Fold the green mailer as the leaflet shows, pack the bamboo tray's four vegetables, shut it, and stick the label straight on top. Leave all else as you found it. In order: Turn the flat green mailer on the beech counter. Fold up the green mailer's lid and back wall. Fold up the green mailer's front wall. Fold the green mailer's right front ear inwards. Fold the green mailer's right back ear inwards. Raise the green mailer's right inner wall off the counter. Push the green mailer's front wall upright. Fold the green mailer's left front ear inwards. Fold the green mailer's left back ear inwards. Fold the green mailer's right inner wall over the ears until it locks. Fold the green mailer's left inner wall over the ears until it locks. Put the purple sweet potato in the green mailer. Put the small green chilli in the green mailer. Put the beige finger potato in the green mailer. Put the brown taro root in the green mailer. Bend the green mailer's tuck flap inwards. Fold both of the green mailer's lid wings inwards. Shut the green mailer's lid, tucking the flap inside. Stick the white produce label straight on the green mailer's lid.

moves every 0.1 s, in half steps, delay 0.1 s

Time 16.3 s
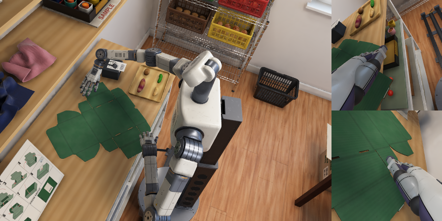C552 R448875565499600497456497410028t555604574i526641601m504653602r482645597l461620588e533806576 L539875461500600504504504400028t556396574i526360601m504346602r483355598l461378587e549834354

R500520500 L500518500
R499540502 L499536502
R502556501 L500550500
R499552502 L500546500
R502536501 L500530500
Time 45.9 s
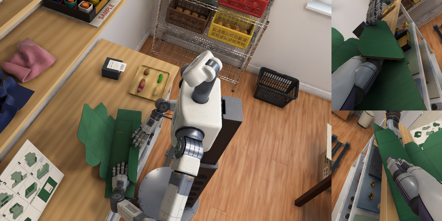C552 R539877481488598483447479418030t555604574i527644597m504653602r482645597l460624583e636831530 L507892416499594533499533406030t556396574i527357597m504346602r483356598l460377585e553809331

R593522556488498505500r499499501l501497503e570392587
R579526569493496504500r502501500e546400591 Lm500518516r501507507
R558524586498494501500r503501499e518416596
R536516599501492498500l499501499e498434591
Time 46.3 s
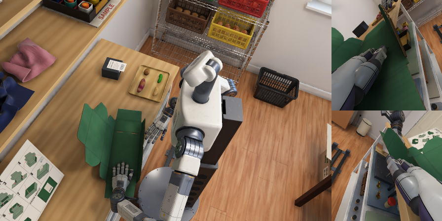C552 R556880492484596475450471418030t555604574i527644597m504653602r481645598l461622586e646812549 L507892416498594533499533406030t556396574i527356597m504346601r482355598l460377585e553809331

R521512607503490497500e489446578
R509510604505490497500 Lm500519517
R490506591507492496500
R475504568
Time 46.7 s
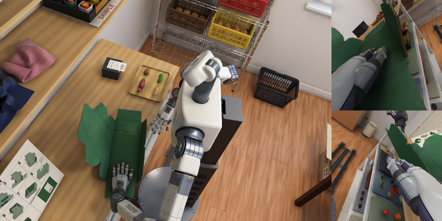C552 R560882512487596476455473415030t555604574i527644597m504653602r482645597l460623585e643804562 L507892416499594533499533406030t556396574i527357597m504346601r482356598l460377585e553809331

R478502537505498497500
R488502513
Lr501507506
Li499511511m500519517
